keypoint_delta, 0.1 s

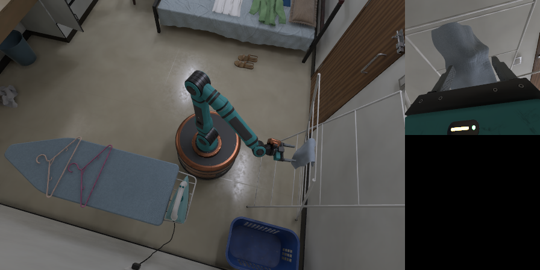R 599 1281 440, 99 7 -11, 11 0 99, 85. Camera 2223, 2 92 40, 100 -2 0

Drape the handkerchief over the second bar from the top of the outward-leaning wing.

R498500500499500500499500500
